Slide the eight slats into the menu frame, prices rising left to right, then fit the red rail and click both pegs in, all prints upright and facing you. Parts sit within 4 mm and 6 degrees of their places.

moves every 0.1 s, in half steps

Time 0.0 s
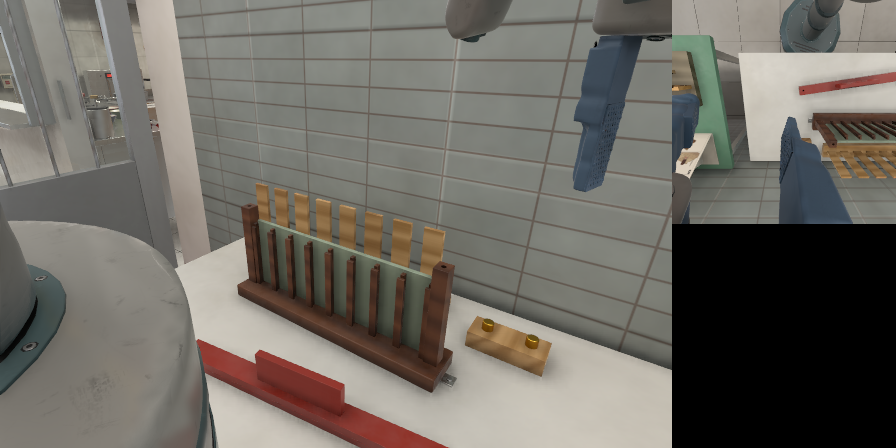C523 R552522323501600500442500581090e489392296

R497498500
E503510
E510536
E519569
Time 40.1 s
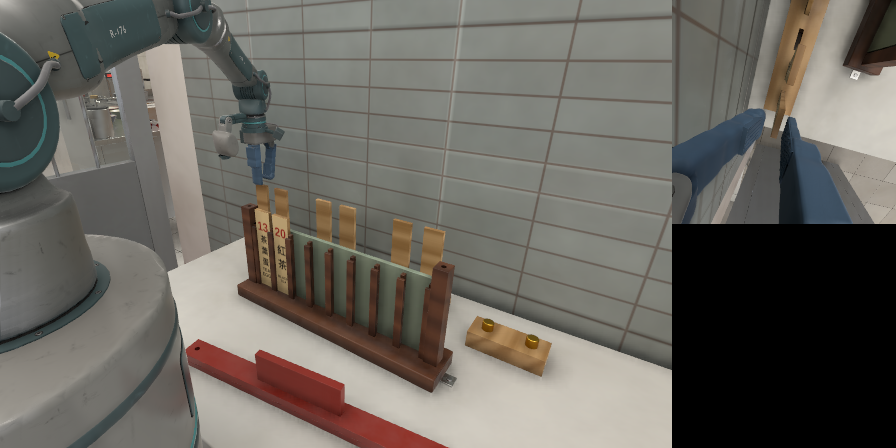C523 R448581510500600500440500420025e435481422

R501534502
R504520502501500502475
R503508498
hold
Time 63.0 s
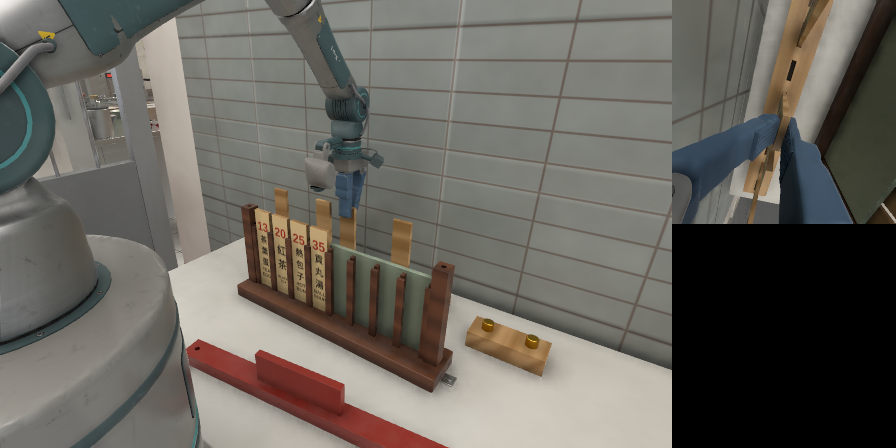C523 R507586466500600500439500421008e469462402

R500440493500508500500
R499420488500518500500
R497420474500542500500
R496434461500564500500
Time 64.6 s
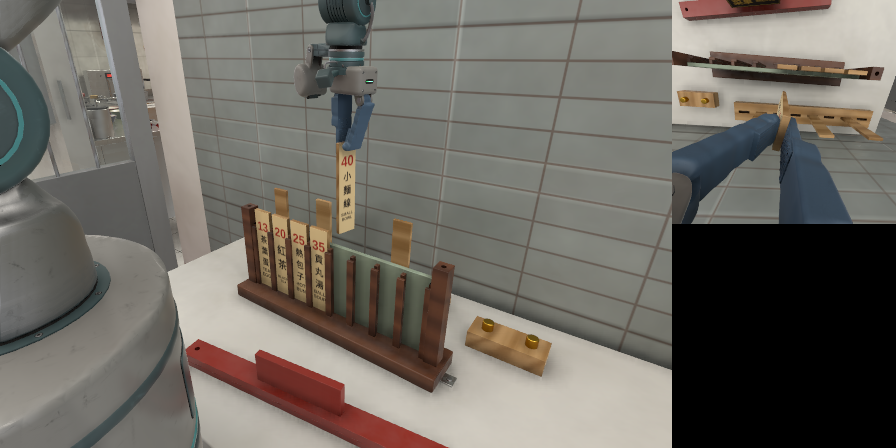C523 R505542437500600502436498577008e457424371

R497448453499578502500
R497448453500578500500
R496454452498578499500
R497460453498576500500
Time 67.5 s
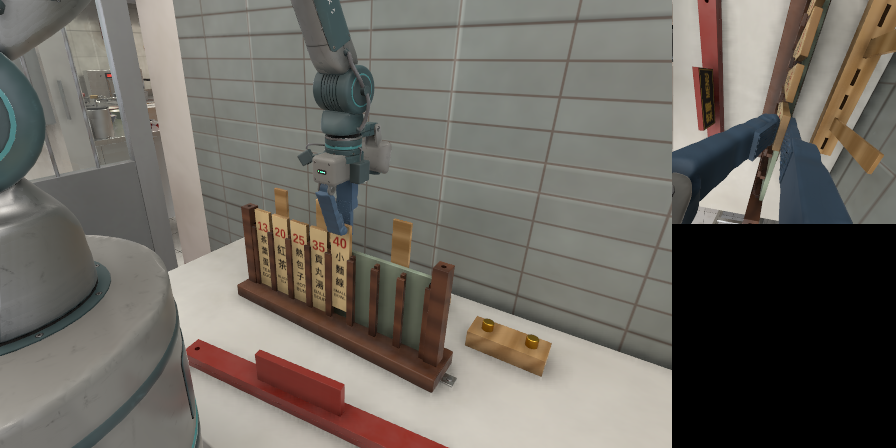C523 R504577414500600501561499579008e469433375

R498534497
R498514497
hold
hold
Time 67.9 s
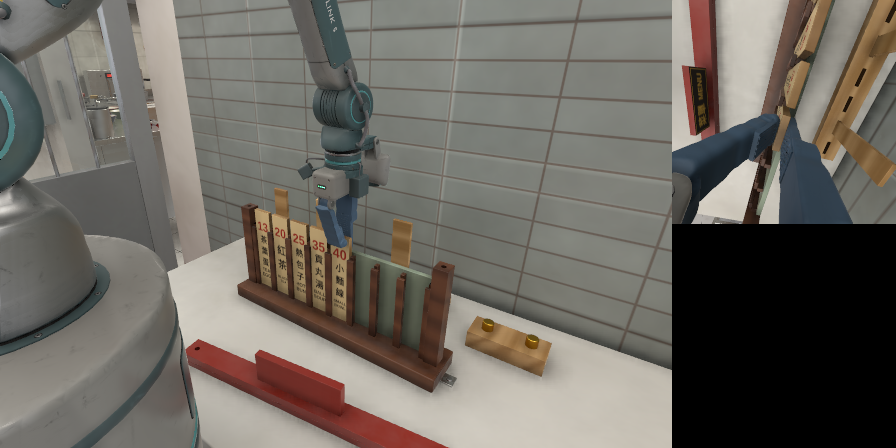C523 R504581414501600502561498579008e471435377

R498504497498500501517
hold
hold
hold
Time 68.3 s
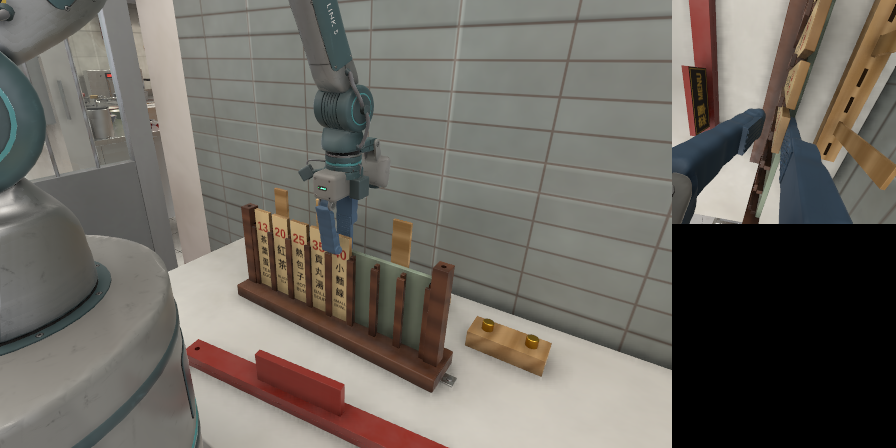C523 R504582414500600501561499579025e471436378

R500496497
R503494500
R502488503
R501478502
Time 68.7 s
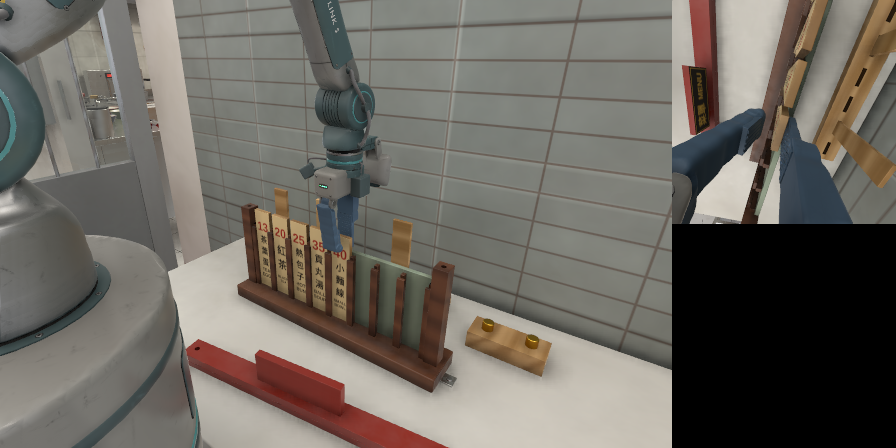C523 R504581415500600501561499579025e471436378

R498458501502496499500
R495432504502492499500
R488430521500476500500
R477452547498450501500
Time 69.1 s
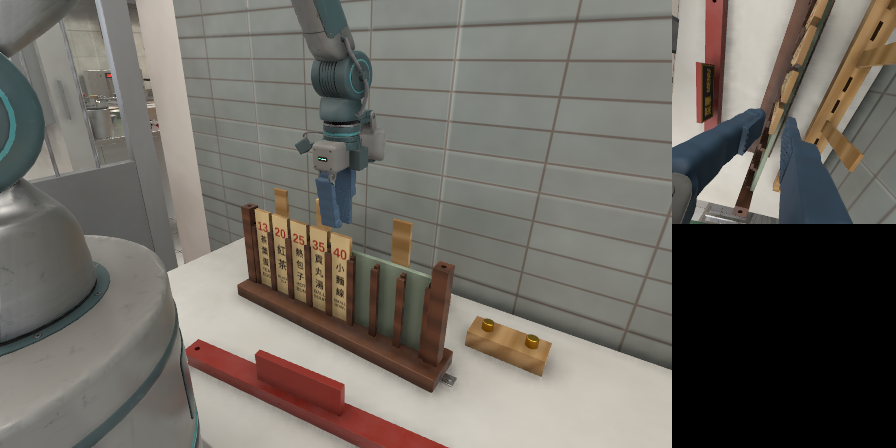C523 R502569418501600502550498586025e465429373

R466478565498430501500
R463490573500424500500
R462492570500424500500
R464494568502424500500
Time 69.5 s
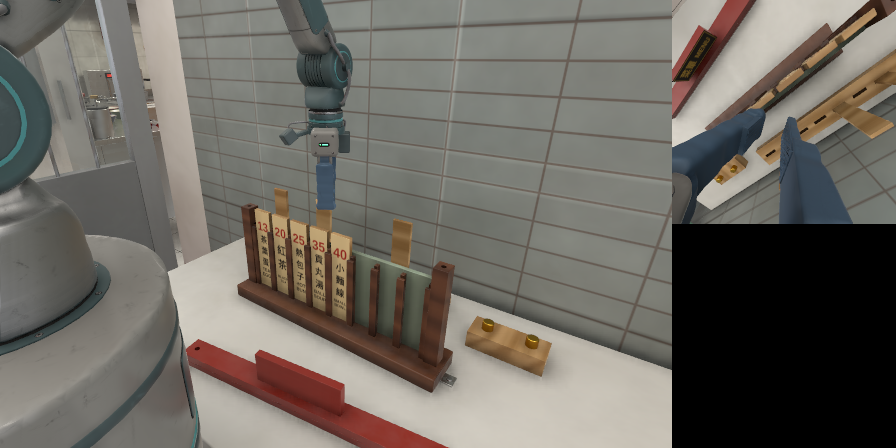C523 R495567433500600500497500600025e460431380

R463496568502424502500
R463500567502424502500
R465504568500424500500
R465508568500424500500
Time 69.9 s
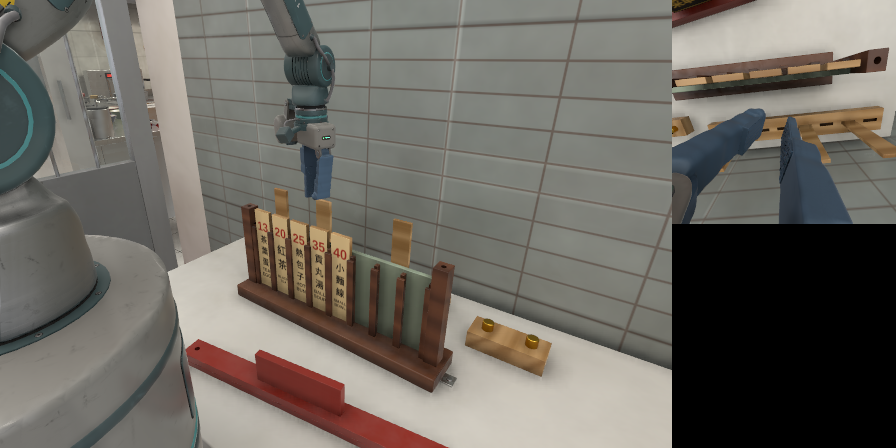C523 R487568448500600500444500583025e456435387

R464510567502424501500
R464510566502424501500
R465510567501424501500
R464510569501424502500
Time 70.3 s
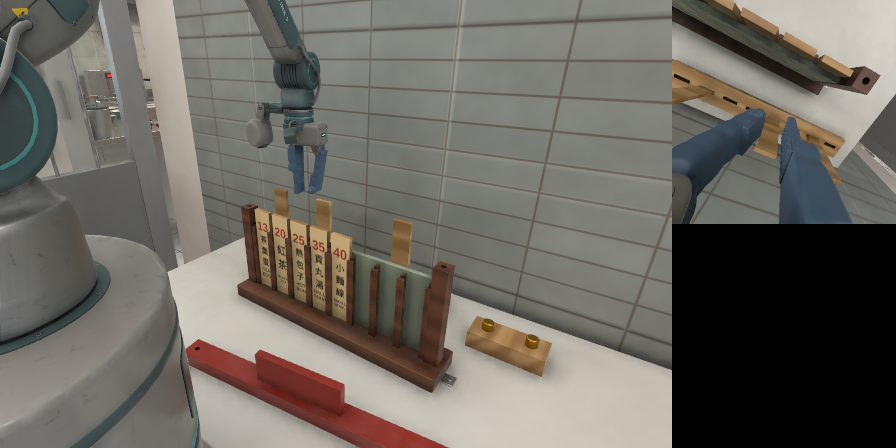C523 R481570461500600500412500547025e453442396

R463512567503424501500
R465512566502426499500
R465510567502426500500
R465510567502424500500
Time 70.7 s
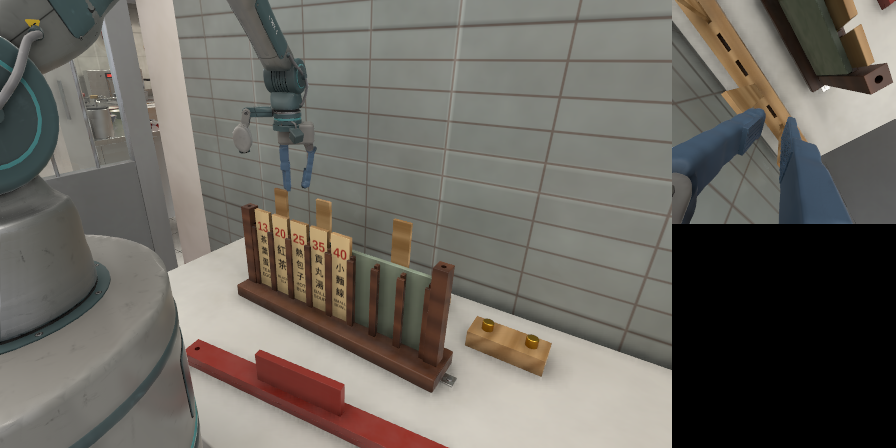C523 R472573478500600500401500487025e449451404

R464510566502424500500
R464512566502424500500
R466510564502428501500
R469510558500434500500
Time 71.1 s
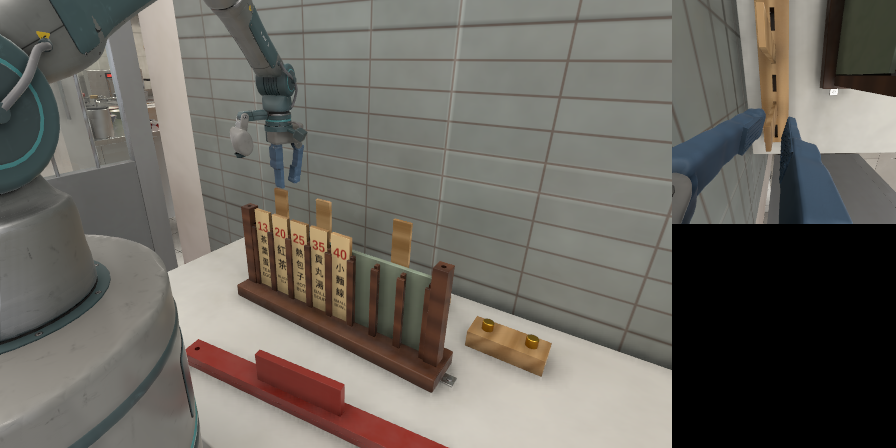C523 R465576492500600500422500437025e445461412

R475506546500448500500
R483504528501466501500
R492500512503482500500
R495498504503492500500
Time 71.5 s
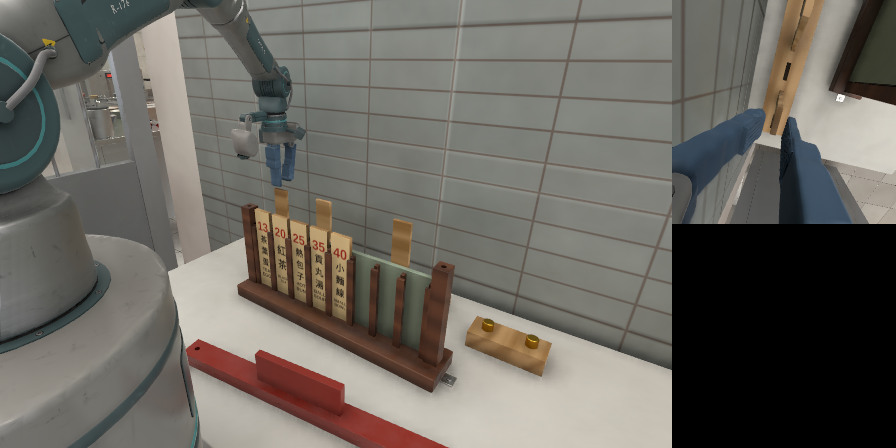C523 R462577498500600500438500421025e443468416

R497498500502496499500
R499498498
R499496498500500500500
R500496497
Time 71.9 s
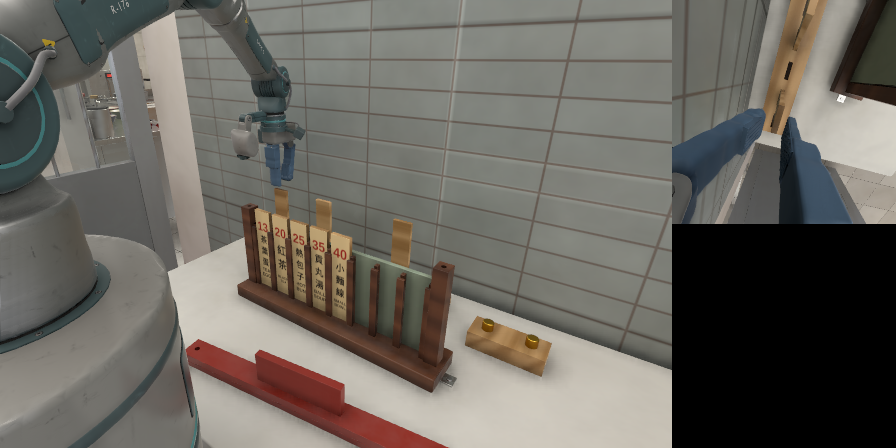C523 R462577498500600500439500421025e443469416

hold
hold
hold
R499496496
hold
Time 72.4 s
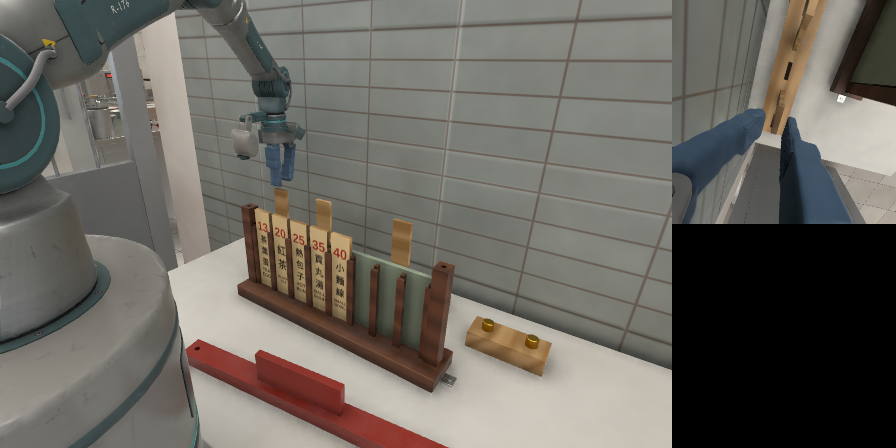C523 R462577498500600500439500421025e443469416

hold
hold
R500504497
R502516499
R502530499
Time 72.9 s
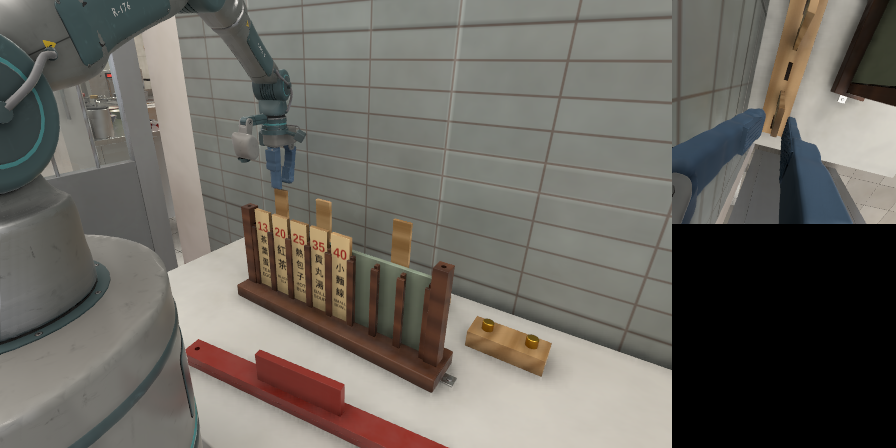C523 R462580498500600500439500421025e443470416

R500538500
R501534502
R502522503500500500475
hold
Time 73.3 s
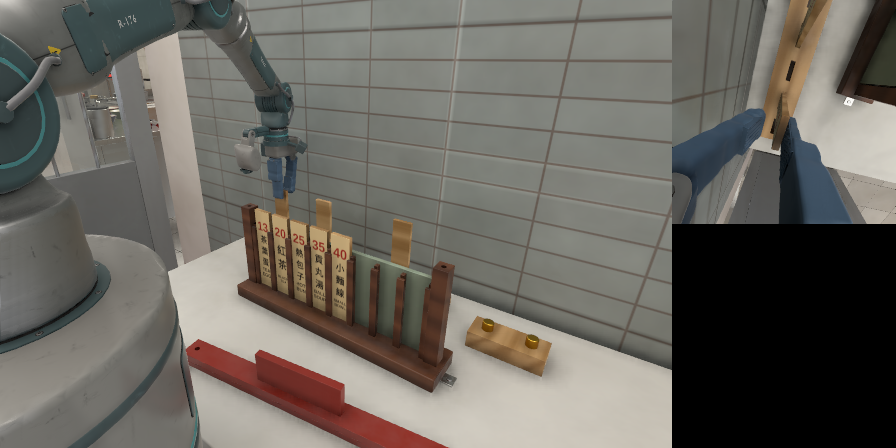C523 R463586499500600499439499421025e444475418

R500500497
hold
hold
hold
R500494497
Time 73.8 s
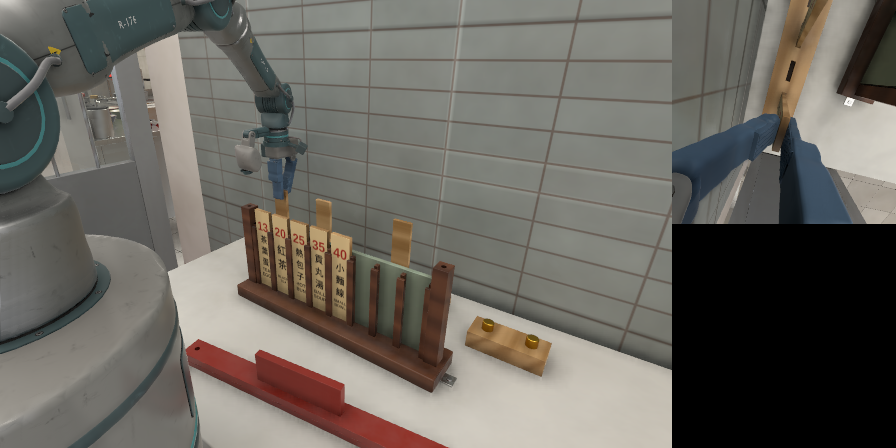C523 R463587499500600500439500421008e444476418

R500484497
R499468496
R502442493503504500500
R505422486500512500500
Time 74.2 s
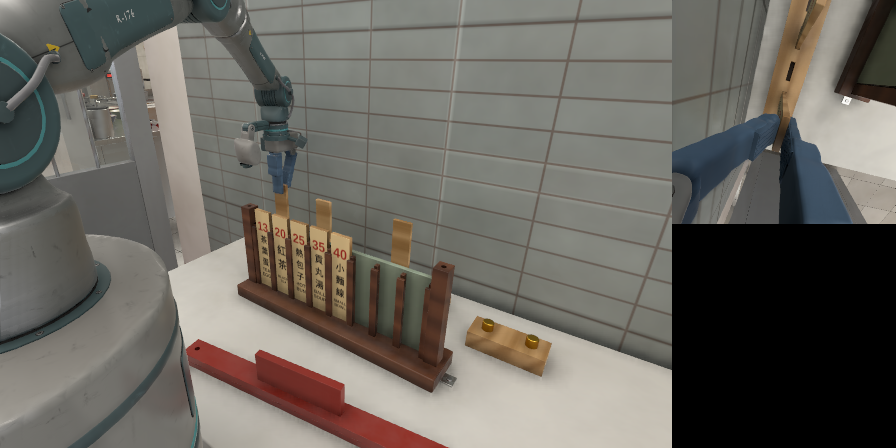C523 R463583499500600500439500421008e444471417

R516412465500534500500
R528416443498558501500
R536418431500570500500
R539422429497574500500
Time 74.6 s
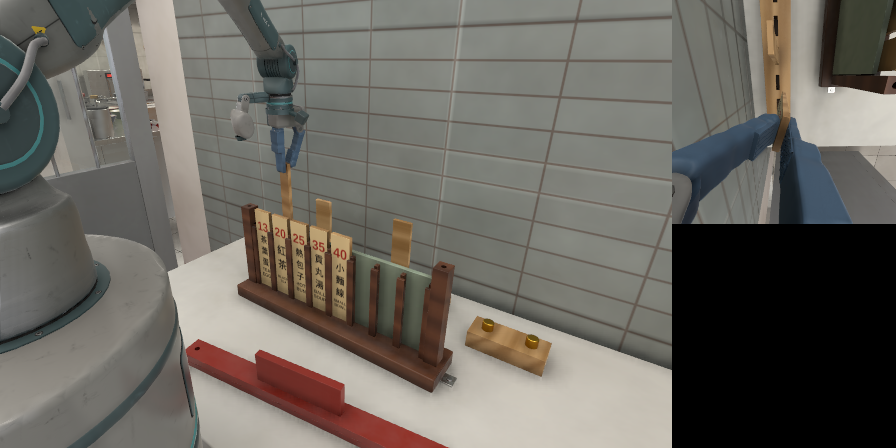C523 R468564489500600501414500448008e445454408

R539424428497576501500
R537424429497576501500
R537422427498576499500
R537422428498576500500
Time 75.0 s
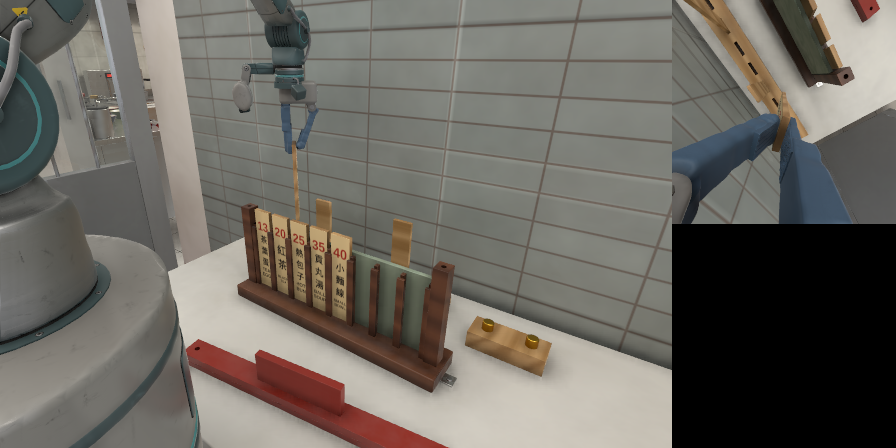C523 R476548475499600501400499501008e448439396

R539422428500576500500
R539424427500576500500
R538428426498576501500
R539436422498576501500
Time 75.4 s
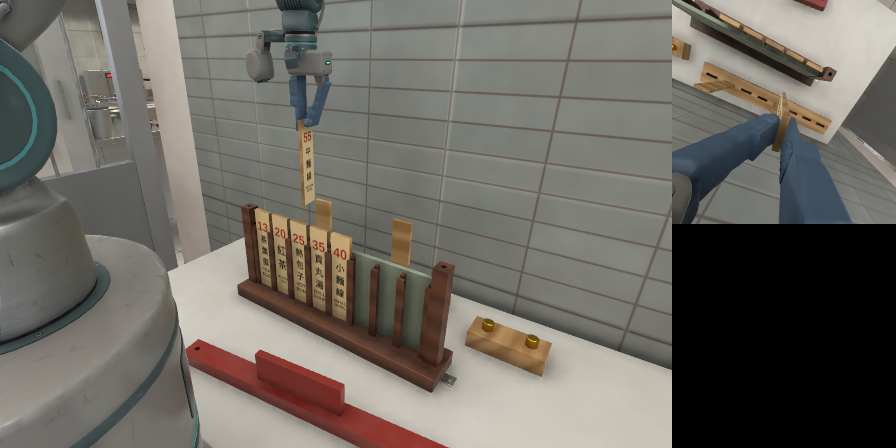C523 R484533460499600501416499554008e449427382

R543448420498576501500
R546460415499576498500
R548474409498576499500
R549484406498576499500
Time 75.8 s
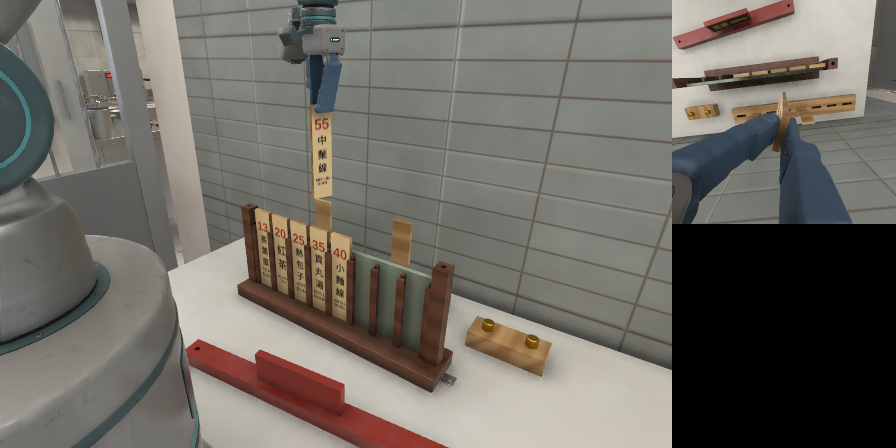C523 R494525443500600502458498591008e449420369

R551492405500574500500
R551496402500574500500
R550498403498576500500
R550498403498576500500
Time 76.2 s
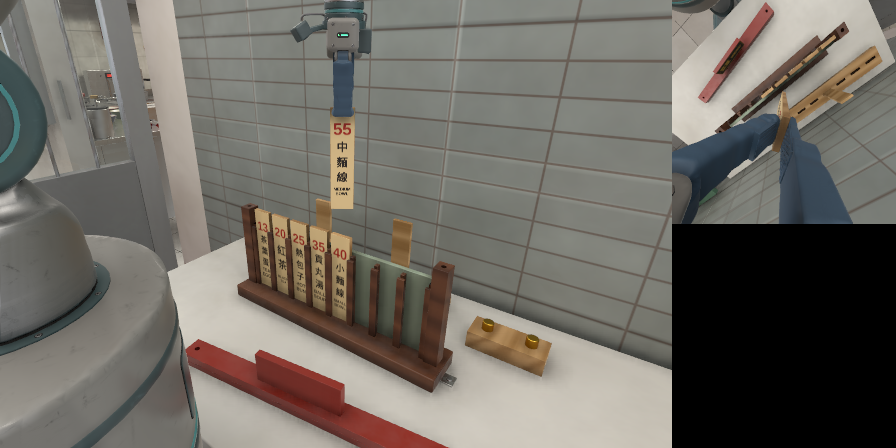C523 R505524423500600502512498599008e451415358

R551500405498576498500
R547506411498570499500
R530534442499550498500
R513558474499528498500
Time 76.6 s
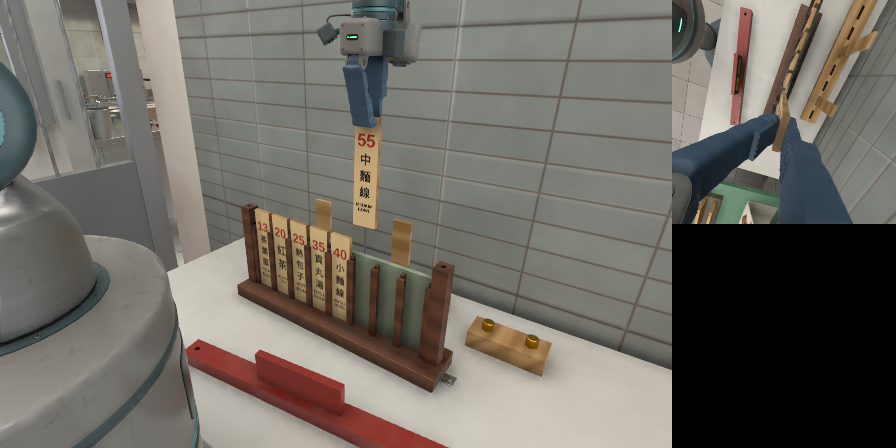C523 R514527406500600502557498582008e453414352

R501556494
R497534500
R494514499
R496504498
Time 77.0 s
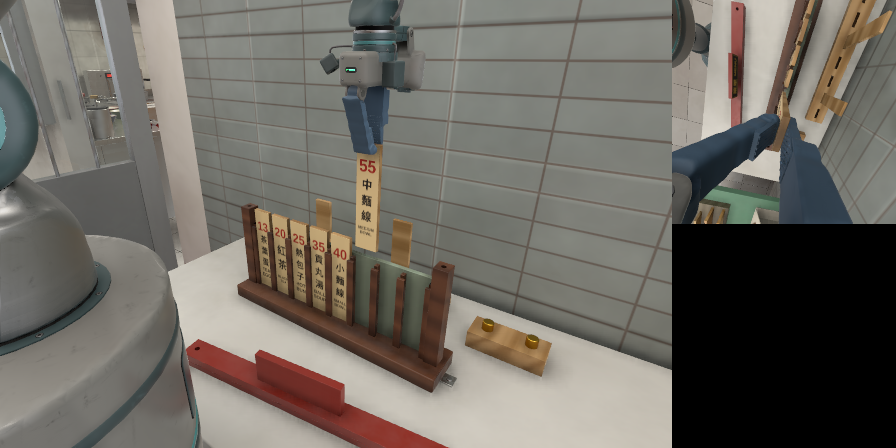C523 R514536405501600501561499580008e456416354

R499500498
hold
hold
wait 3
R497498500
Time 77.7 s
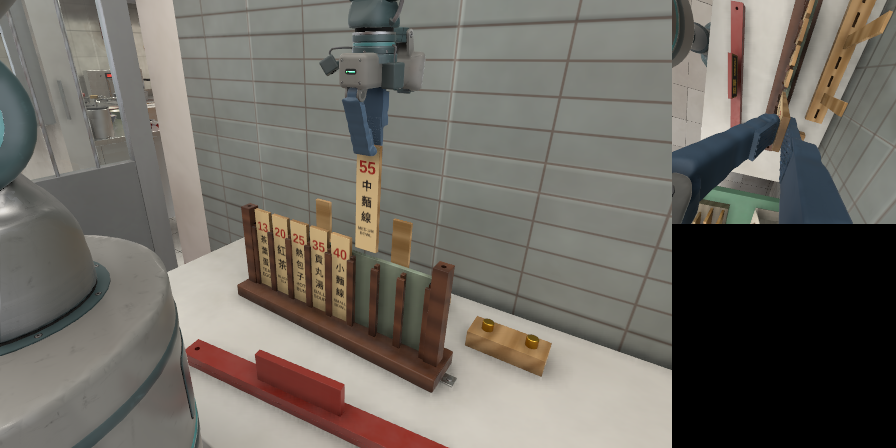C523 R514537405501600501561498580008e456416354

hold
R497498500
hold
hold
R497506500
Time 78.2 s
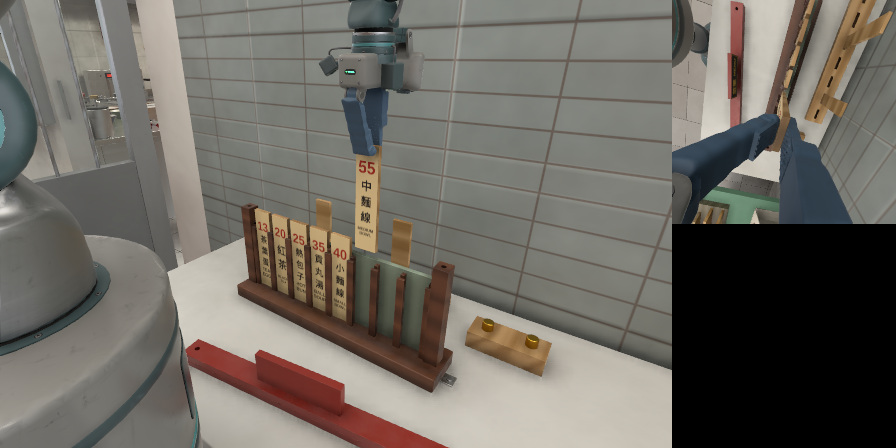C523 R514537406501600501560498580008e456416355

R496516501
R496526501
R497532500
R498542497
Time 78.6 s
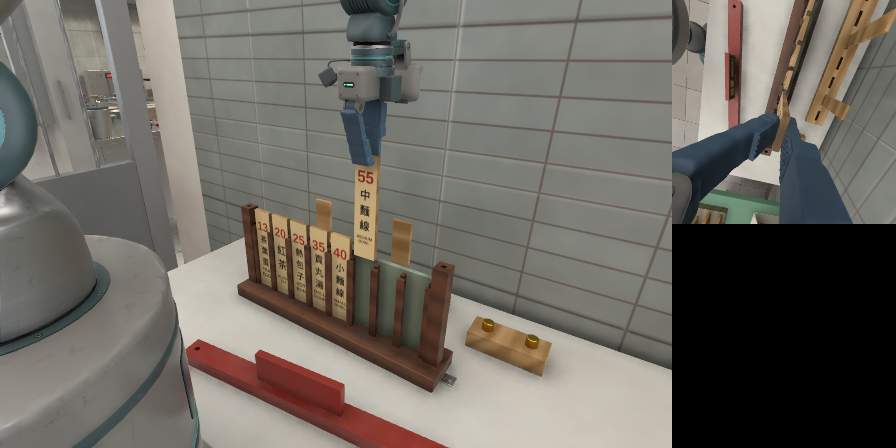C523 R514542406501600501560499580008e458418357

R498550497
R498570497
R499588498
R499600498
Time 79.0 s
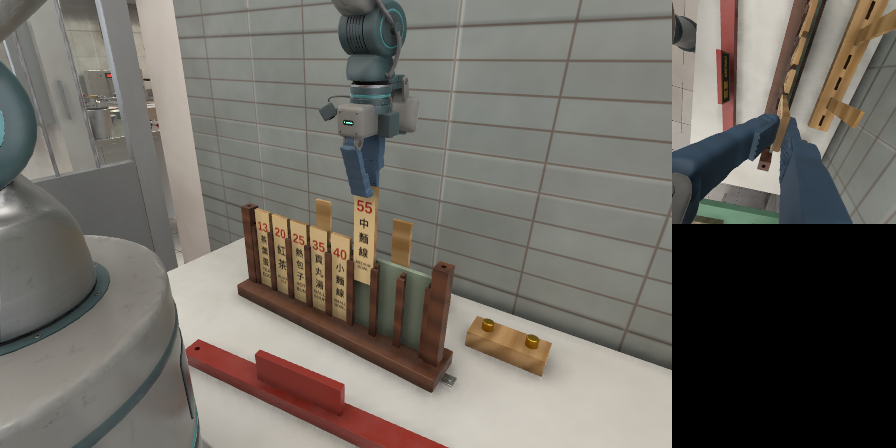C523 R514557406501600501561499580008e465423363

R499600498
R498592497502502499500
R498580497
R498558497
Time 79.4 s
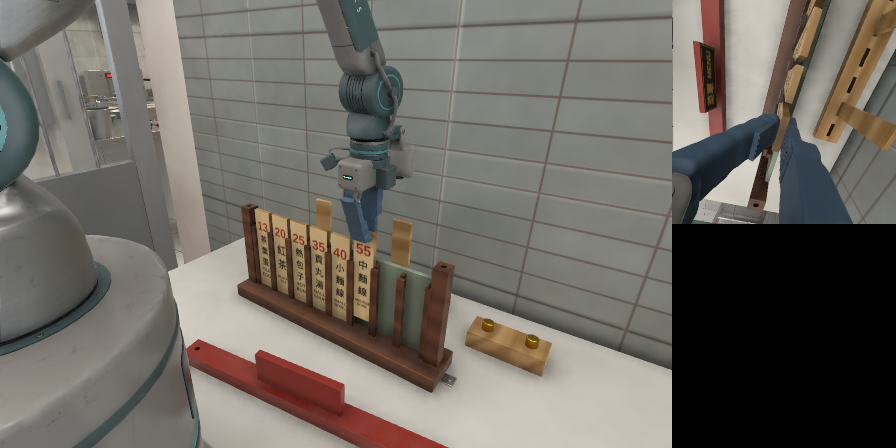C523 R514577406501600501561498579008e474433371

R496534498
R496514498
hold
hold
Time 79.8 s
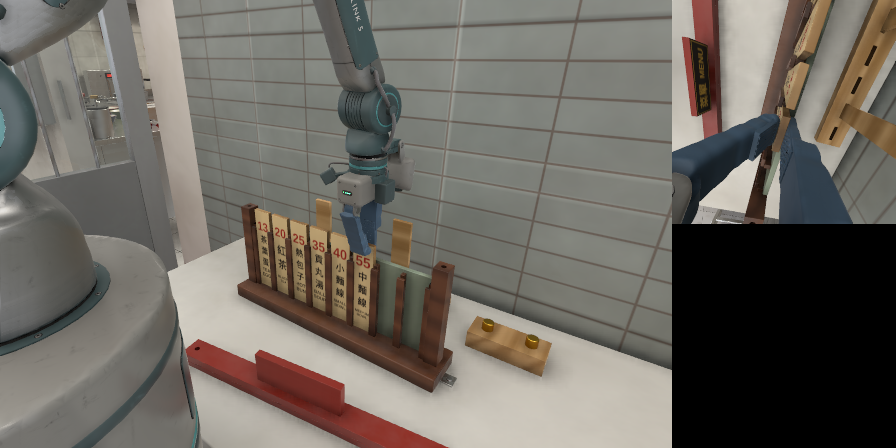C523 R514581406501600502561498579008e476436372

R498504497500500500517
hold
hold
hold
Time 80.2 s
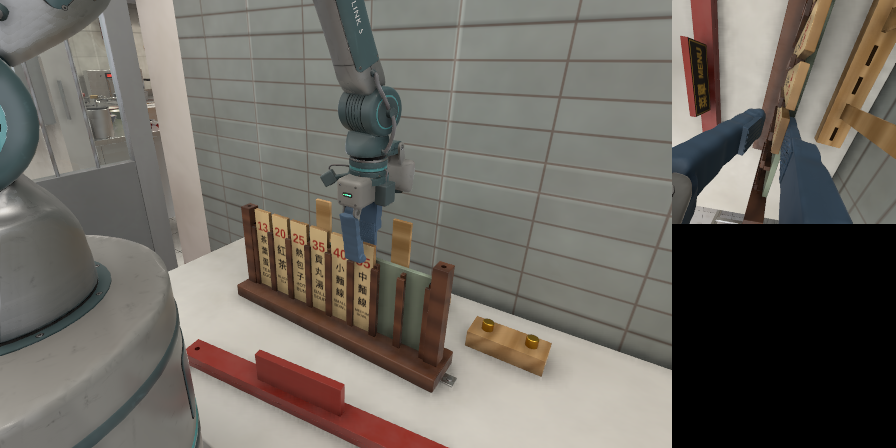C523 R514582406501600502561498579025e477436373

R497496500
R500496503
R502488503
R503478500
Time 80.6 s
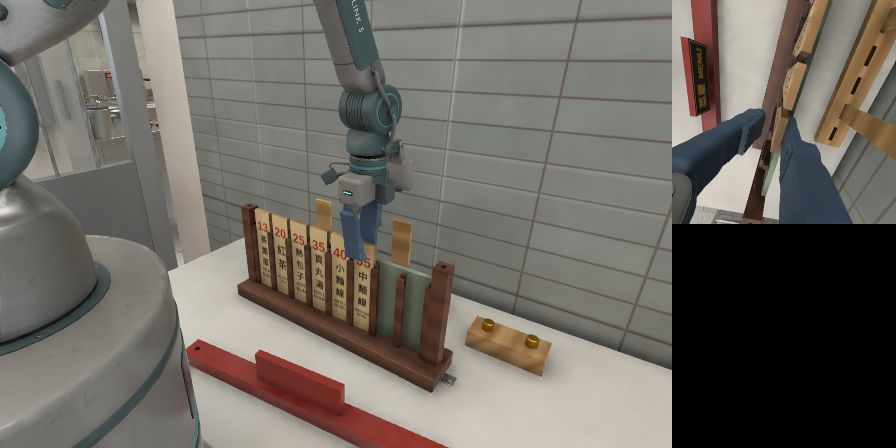C523 R514581407501600502561498579025e476436373

R500456500500496500500
R501432502500490500500
R506430511500474500500
R512454521501448502500
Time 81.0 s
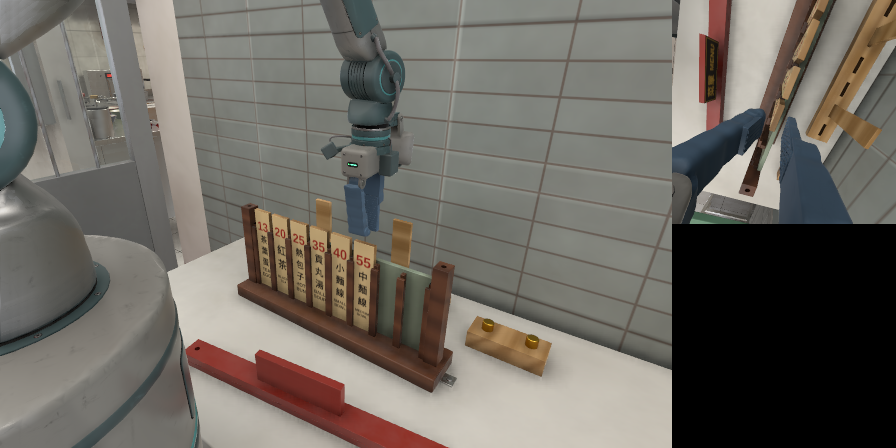C523 R515569408501600502550498587025e471430369

R517478527499430503500
R519490529500424500500
R516492530500424500500
R515494528500424500500
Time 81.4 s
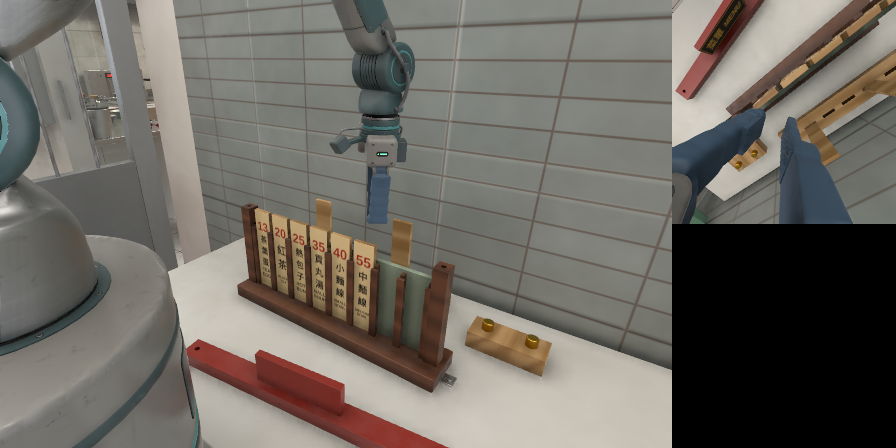C523 R519567414500600501504499600025e472432370

R517498527500424500500
R517502528500424500500
R516504529502424500500
R515508528502424501500
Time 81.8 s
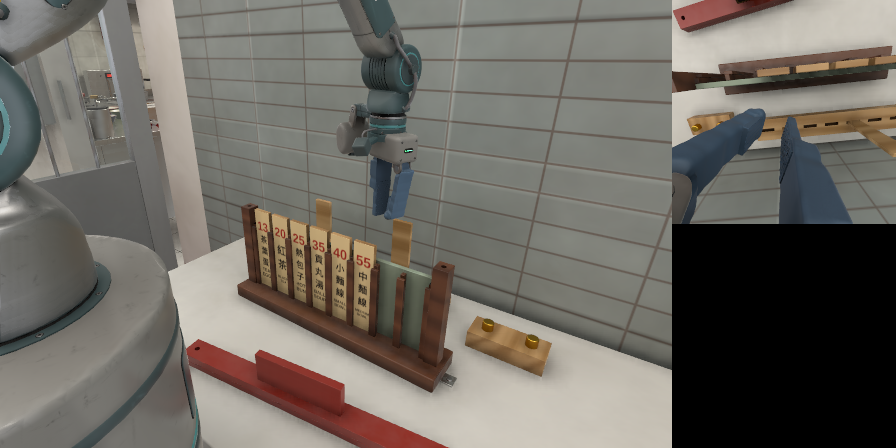C523 R523568421499600501444499583025e474436374

R517508526501424498500
R517510526501424498500
R516510526500424500500
R517512527500426500500
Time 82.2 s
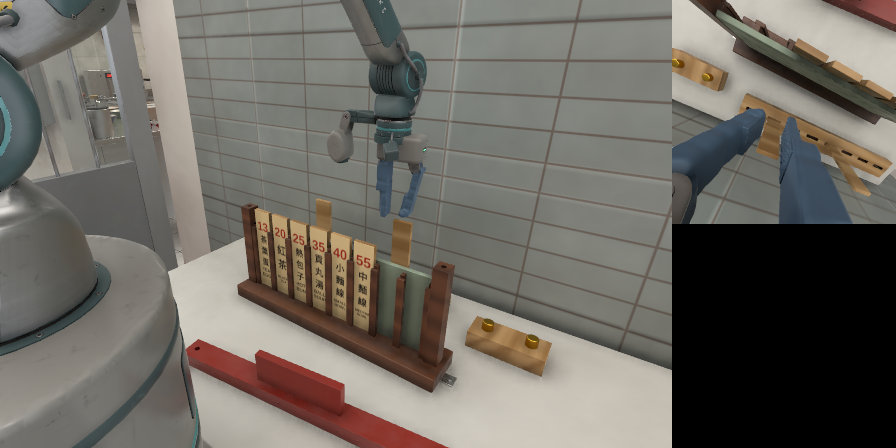C523 R526570426499600500412499547025e477441378

R517512527502426499500
R517512528502424499500
R516510527502424500500
R516510527502424500500
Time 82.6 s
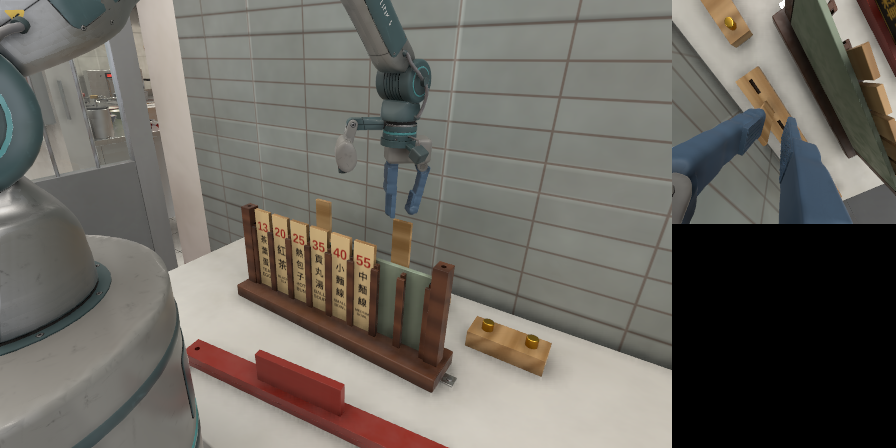C523 R530573433499600500400499493025e480446382

R516512525500424500500
R517512526500424498500
R514510526501428498500
R515508524503434499500
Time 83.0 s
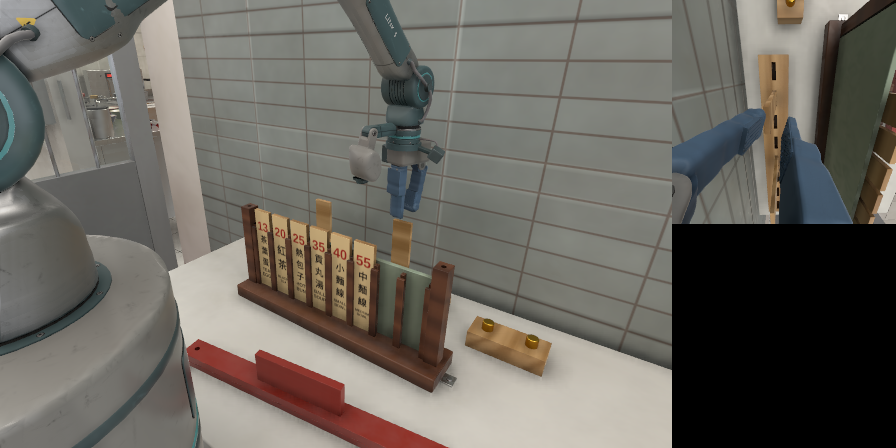C523 R534576439500600500422499437025e482452385

R512506518503448500500
R508504510501466499500
R501500504500482500500
R500498500500492500500
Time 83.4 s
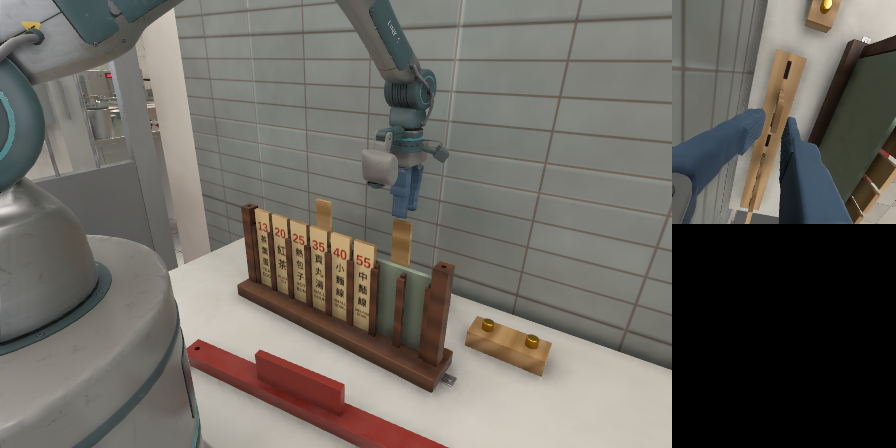C523 R535577442499600500439500421025e483455387

hold
hold
hold
R500506500
R501516502502498499500
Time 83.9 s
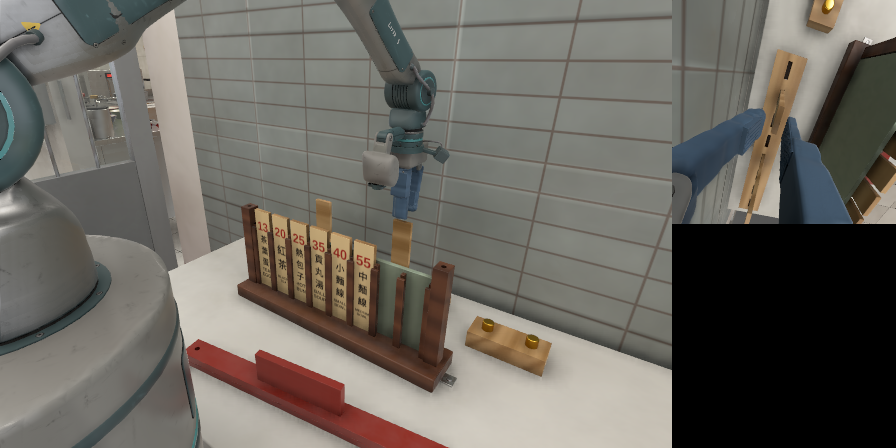C523 R536578442500600500439500421025e483456387

R501532502
R500540500
R501534502
R502522503500500500475
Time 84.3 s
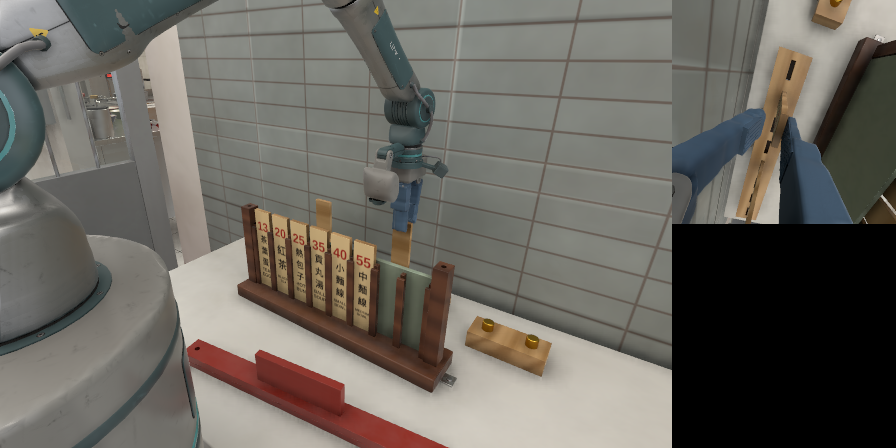C523 R536586443500600501440500420025e485461389

R503508500
hold
hold
R499496498
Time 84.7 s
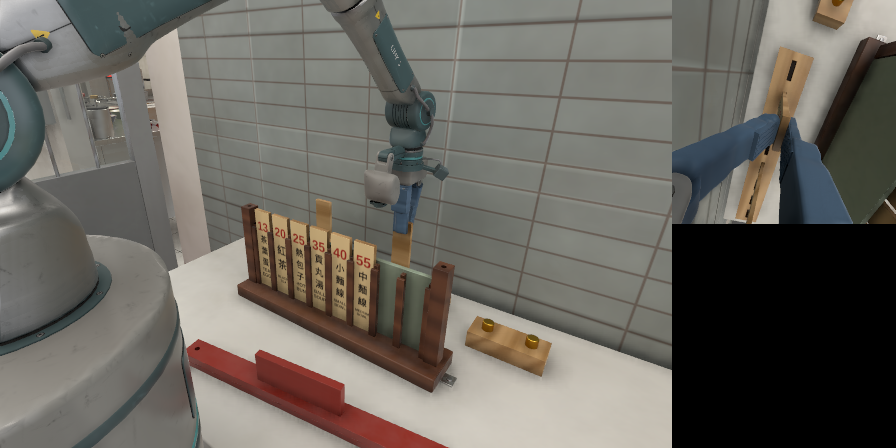C523 R537587443500600500440500420008e485462390

R499486498
R499468498500502500500
R499440496500508500500
R499420488500518500500
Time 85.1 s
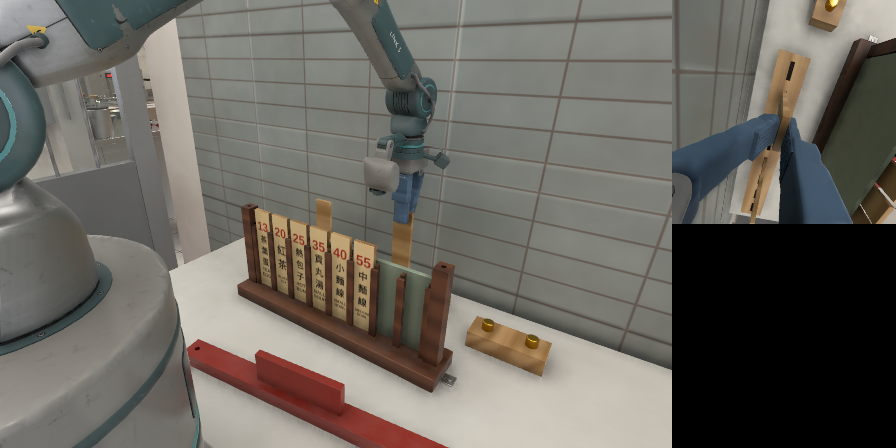C523 R537581443500600500438500422008e484459388

R497424474500542500500
R495438464500564500500
R495450459499574501500
R495452459499576502500
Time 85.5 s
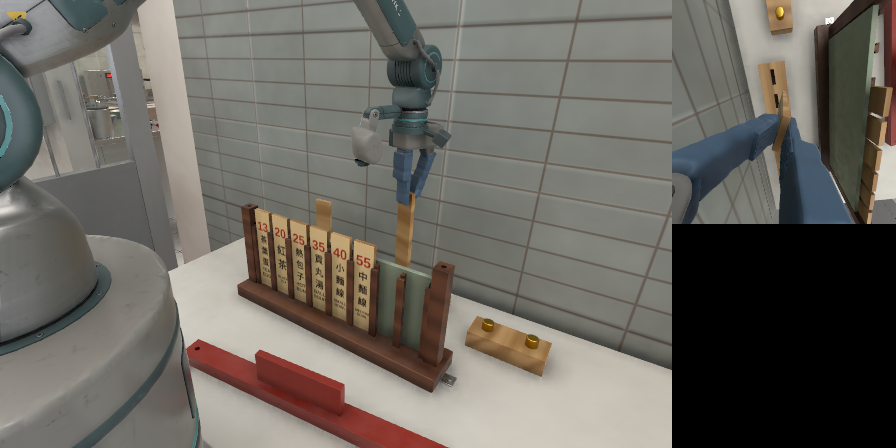C523 R536566436500600500409500459008e481448382

R495454459499578502500
R496452458500578500500
R494452458498578500500
R495452458498578502500
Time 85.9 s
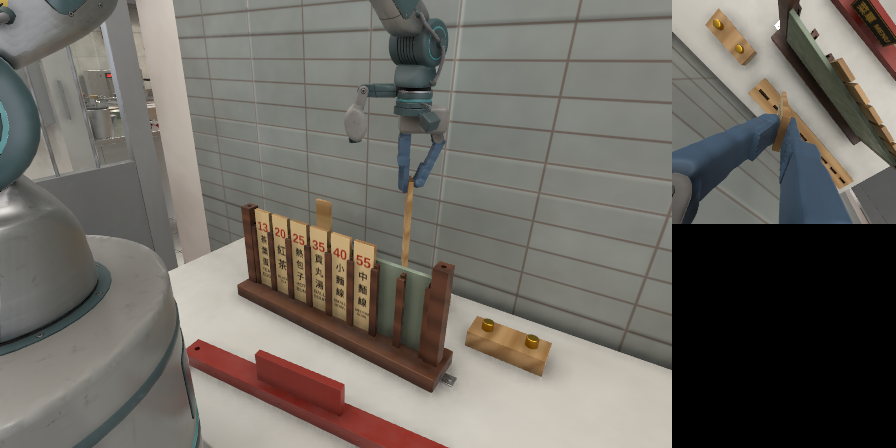C523 R535557427500600500401500515008e478439375

R495454458500578502500
R497454460500576500500
R495452459498576501500
R494452460498578501500
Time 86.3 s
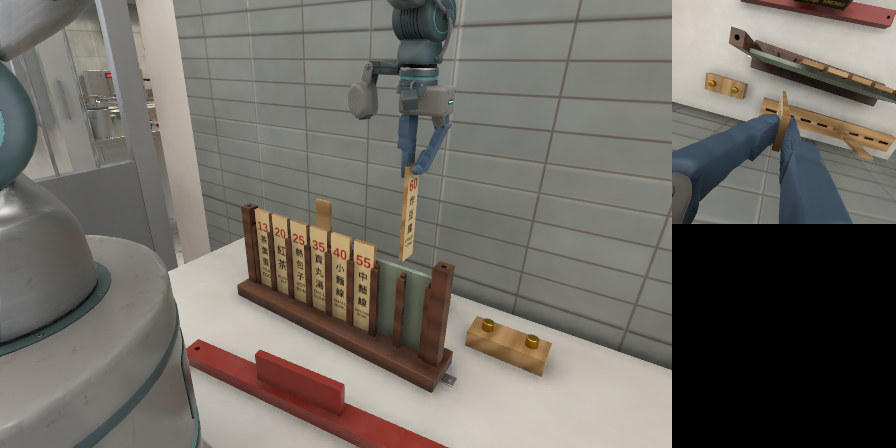C523 R534547419499600501425499566008e474432369

R494454459500578500500
R495454459500578500500
R495452459500578500500
R493454458500576500500
